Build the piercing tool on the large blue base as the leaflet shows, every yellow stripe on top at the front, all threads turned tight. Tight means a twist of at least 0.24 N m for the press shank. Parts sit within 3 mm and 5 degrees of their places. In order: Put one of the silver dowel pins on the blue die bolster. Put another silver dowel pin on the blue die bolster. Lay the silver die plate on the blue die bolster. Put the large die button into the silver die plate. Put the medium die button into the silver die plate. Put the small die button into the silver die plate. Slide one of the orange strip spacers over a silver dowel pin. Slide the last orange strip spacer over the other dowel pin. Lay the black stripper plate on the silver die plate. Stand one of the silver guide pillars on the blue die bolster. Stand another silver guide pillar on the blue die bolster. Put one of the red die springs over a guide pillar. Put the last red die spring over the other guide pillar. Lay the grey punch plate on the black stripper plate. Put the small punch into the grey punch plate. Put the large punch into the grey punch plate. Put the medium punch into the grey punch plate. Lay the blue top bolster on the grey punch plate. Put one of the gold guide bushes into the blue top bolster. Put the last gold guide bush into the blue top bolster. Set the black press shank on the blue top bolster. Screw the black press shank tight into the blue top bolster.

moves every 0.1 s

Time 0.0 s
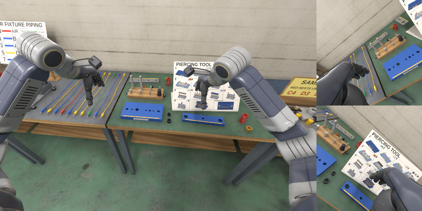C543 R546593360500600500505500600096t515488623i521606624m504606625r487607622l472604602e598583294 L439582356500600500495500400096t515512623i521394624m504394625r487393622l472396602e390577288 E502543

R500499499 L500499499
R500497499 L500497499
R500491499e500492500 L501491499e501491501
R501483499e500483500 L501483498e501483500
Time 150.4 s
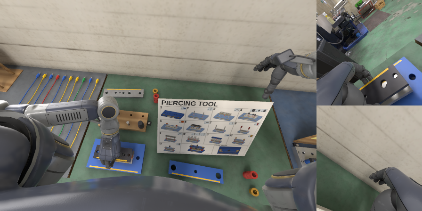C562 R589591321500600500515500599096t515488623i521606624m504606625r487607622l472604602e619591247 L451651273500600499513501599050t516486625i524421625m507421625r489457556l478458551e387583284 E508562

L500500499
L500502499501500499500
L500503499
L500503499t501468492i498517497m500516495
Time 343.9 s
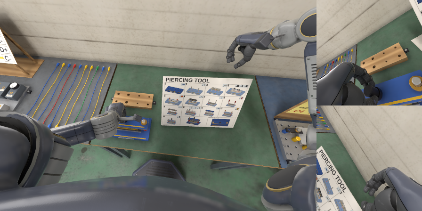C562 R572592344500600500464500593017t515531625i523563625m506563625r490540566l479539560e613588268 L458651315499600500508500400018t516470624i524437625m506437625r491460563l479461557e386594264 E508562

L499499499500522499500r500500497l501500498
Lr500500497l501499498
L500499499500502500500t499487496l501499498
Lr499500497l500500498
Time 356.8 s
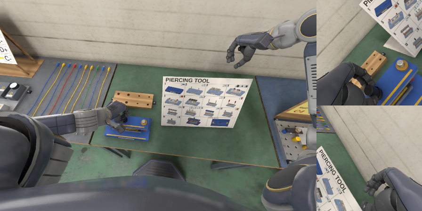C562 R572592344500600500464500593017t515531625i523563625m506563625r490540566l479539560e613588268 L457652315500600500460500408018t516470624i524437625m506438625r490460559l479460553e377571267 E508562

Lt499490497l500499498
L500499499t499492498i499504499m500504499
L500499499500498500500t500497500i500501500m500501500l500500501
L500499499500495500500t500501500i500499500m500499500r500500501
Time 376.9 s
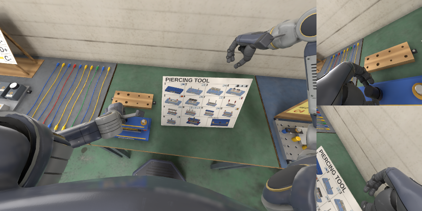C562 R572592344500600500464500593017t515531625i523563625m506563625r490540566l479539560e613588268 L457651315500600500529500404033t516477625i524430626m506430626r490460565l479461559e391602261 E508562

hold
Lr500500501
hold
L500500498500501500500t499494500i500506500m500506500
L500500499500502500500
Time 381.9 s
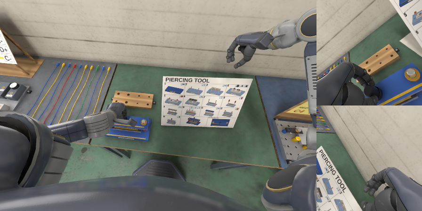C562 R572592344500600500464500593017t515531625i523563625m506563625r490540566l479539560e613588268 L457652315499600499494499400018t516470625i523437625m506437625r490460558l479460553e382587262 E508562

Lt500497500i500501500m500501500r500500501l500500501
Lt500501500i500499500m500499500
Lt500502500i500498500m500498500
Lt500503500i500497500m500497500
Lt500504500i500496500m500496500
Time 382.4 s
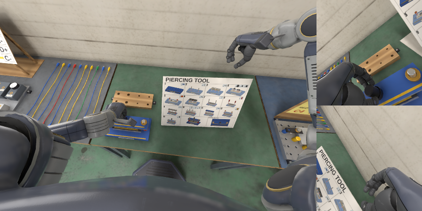C562 R572592344500600500464500593017t515531625i523563625m506563625r490540566l479539560e613588268 L457652315499600500494500400024t516473625i524434626m506435626r490460560l478460554e382587262 E508562

Lt500509500i500491500m500490500r500500502l500500502
Lt499507500r500501503l500500503
Lr500500502l500500503
Lr500500502
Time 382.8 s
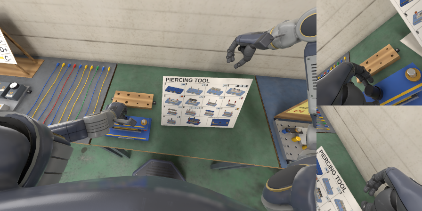C562 R572592344500600500464500593017t515531625i523563625m506563625r490540566l479539560e613588268 L457652315499600500494499400040t515480625i524425626m506425626r490460563l478460557e382587262 E508562

Lr500500502l500500502
hold
Lr500500502
Lr500499502l501501501
Ll501501501
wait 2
L500500500
L500500501 B498500500
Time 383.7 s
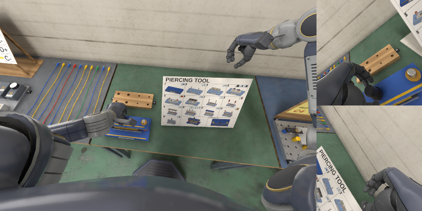C562 R572592344500600500464500593017t515531625i523563625m506563625r490540566l479539560e613588268 L457652315499600499494499400041t515481625i524425626m506425626r490460566l479461559e382587262 E508562

L501500503 B496500500
L501499504 B494500500
L501499505 B492500500
L501499507 B491500500
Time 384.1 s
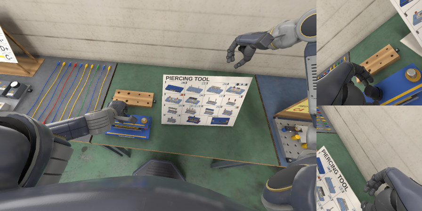C562 R572592344500600500464500593017t515531625i523563625m506563625r490540566l479539560e613588268 L458652317499600499494499400041t515481625i524425626m506425626r490460566l479461559e383588264 E508562

L501499509 B489500500
L501500511 B488500500
L502500512 B487500500
L502500513 B486500500
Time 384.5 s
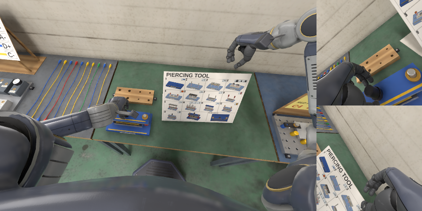C562 R572592344500600500464500593017t515531625i523563625m506563625r490540566l479539560e613588269 L459652323499600499494499400041t515481625i524425626m506425626r490460566l479461559e384589268 E508562

L502499514 B485500500
L502499514 B484500500
L502499514 B484500500
L502499514e503499513 B484500500
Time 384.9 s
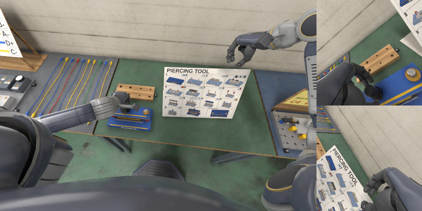C562 R572592344500600500464500593017t515531625i523563625m506563625r490540566l479539560e613588269 L460652330499600499494499400041t515481625i524425626m506425626r490460566l479461559e386590273 E508562

L502500513 B485500500
L502500513 B485500500
L502499513 B486500500
L501499512 B487500500
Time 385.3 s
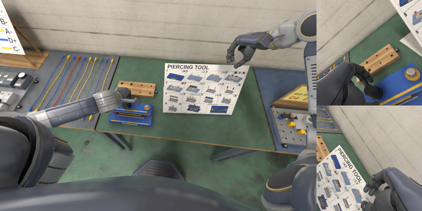C562 R572592344500600500464500593017t515531625i523563625m506563625r490540566l479539560e613588269 L461652336499600499494499400041t515481625i524425626m506425626r490460566l479461559e387590278 E508562

L501500511 B488500500
L501500509 B489500500
L501499507 B491500500
L501499506 B493500500
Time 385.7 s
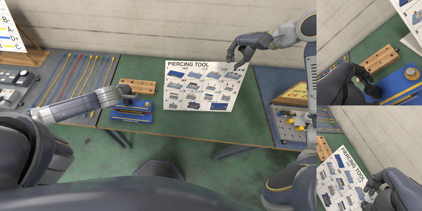C562 R572592344500600500464500593017t515531625i523563625m506563625r490540566l479539560e613588269 L461652340499600499494499400041t515481625i524425626m506425626r490460566l479461559e389590280 E508562

L501500505 B495500500
B496500500
L500500501
L500499501
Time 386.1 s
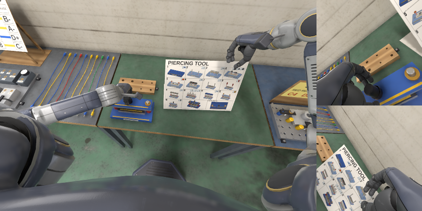C562 R572592344500600500464500593017t515531625i523563625m506563625r490540566l479539560e613588268 L461652342499600499494499400041t515481625i524425626m506425626r490460566l479461559e389590281 E508562

L501499500 B500501500
L503499499 B500503500
L504499498 B500504499
L504500498e502499506 B500505499
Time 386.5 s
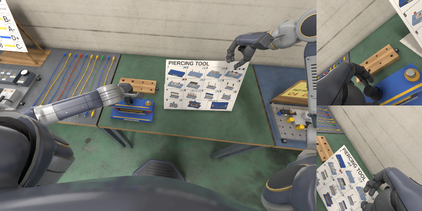C562 R572592344500600500464500593017t515531625i523563625m506563625r490540566l479539560e613588268 L463652341499600500494499400041t515481625i524425626m506425626r490460566l479461559e390591281 E508562

L505500498e503501506 B500506500
L506500498e504503505 B500507501
L508499498 B500508500
L509499498 B500510500
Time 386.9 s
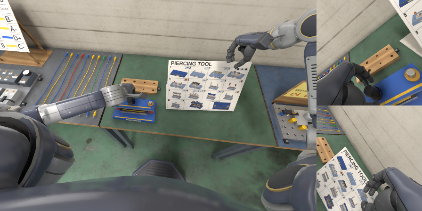C562 R572592344500600500464500593017t515531625i523563625m506563625r490540566l479539560e614588268 L466652341499600500494499400041t515481625i524425626m506425626r490460566l479461559e392592284 E508562

L509500498 B500511500
L509500498 B500511500
L511500497 B500512500
L513499497 B500513500
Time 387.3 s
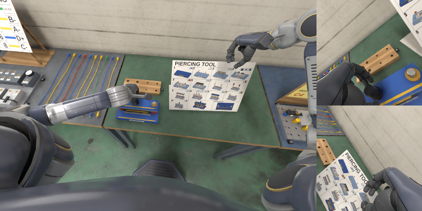C562 R572592344500600500464500593017t515531625i523563625m506563625r490540566l479539560e614588268 L471652340499600499494499400041t515481625i524425626m506425626r490460566l479461559e395594286 E508562

L513499497 B500514500
L513500497 B500514500
L513500497 B500515500
L514499497e510504511 B500515500
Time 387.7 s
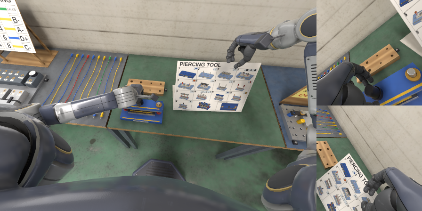C562 R572592344500600500464500593017t515531625i523563625m506563625r490540566l479539560e614588268 L477652339499600499494499400041t515481625i524425626m506425626r490460566l479461559e400597289 E508562

L515500497 B500516500
L515500497 B500516500
L515500496 B500516500
L516499496 B500517500
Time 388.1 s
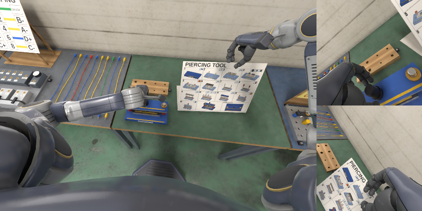C562 R572592344500600500464500593017t515531625i523563625m506563625r490540566l479539560e614588268 L484652338499600499494499400041t515481625i524425626m506425626r490460566l479461559e405600293 E508562

L516499497 B500517500
L515499497 B500517500
L515500497 B500517500
L516500496e513502509 B500517500
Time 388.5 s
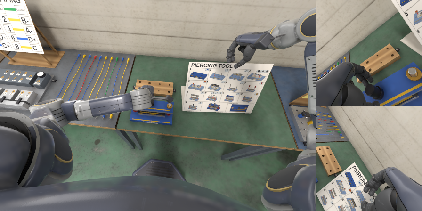C562 R572592344500600500464500593017t515531625i523563625m506563625r490540566l479539560e614588268 L491652337499600499494499400041t515481625i524425626m506425626r490460566l479461559e412603297 E508562

L515499497 B500516500
L515499497 B500515500
L515500497 B500515500
L514500497 B500515500
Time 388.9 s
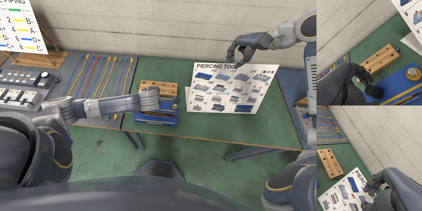C562 R572592344500600500464500593017t515531625i523563625m506563625r490540566l479539560e614588268 L498652336499600499494499400041t515481625i524425626m506425626r490460566l479461559e418604300 E508562

L513499497 B500515499
L512499497 B500514500
L512500497 B500513500
L511500497 B500512500
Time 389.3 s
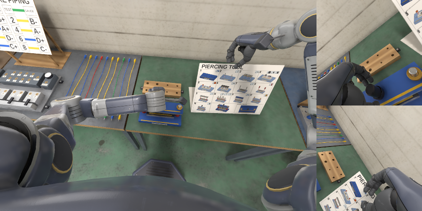C562 R572592344500600500464500593017t515531625i523563625m506563625r490540566l479539560e614588268 L504652335499600499494499400041t515481625i524425626m506425626r490460566l479461559e424606302 E508562

L511499497 B500512500
L510499497e509499507 B500511500
L508500498 B500510500
L507500499 B500508500
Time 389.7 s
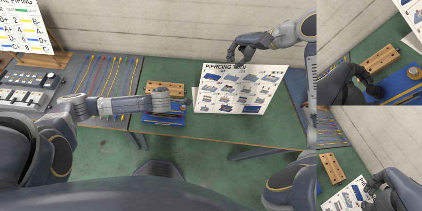C562 R572592344500600500464500593017t515531625i523563625m506563625r490540566l479539560e614588268 L508652335499600500494499400041t515481625i524425626m506425626r490460566l479461559e428605304 E508562

L507499498 B500507500
L506499497 B500507500
L505500498 B500506500
L503500499 B500504500
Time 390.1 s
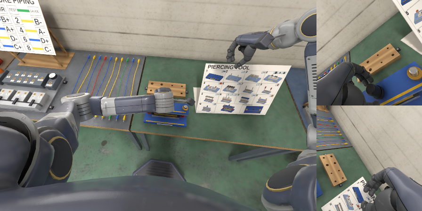C562 R572592344500600500464500593017t515531625i523563625m506563625r490540566l479539560e613588268 L510652334499600500494499400041t515481625i524425626m506425626r490460566l479461559e430606305 E508562

L502499499 B500503500
L502499498
hold
hold
